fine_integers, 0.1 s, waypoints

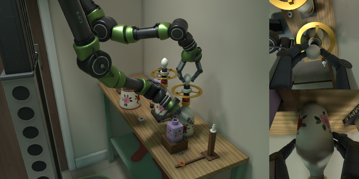R 588 -104 93, 66 17 -73, -25 97 0, 84, tips 0 -50 145, 12 51 146, -12 51 146. L 593 -102 301, -7 1 -100, 98 -20 -8, 26, tips 0 22 144, 12 -22 146, -12 -21 146. Base. Camera 100 -1099 792, 21 87 -44, 97 -25 -3
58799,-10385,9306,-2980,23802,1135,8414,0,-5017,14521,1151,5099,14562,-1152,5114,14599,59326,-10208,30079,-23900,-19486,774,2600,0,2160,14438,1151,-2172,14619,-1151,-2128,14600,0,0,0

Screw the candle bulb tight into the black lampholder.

58715,-10396,9293,-3104,23669,1280,6913,0,-2217,14318,1151,2814,14353,-1151,2808,14491,59258,-10127,32007,-23829,-19597,802,3601,0,2826,14496,1152,-2887,14647,-1151,-2882,14628,2,-20,0
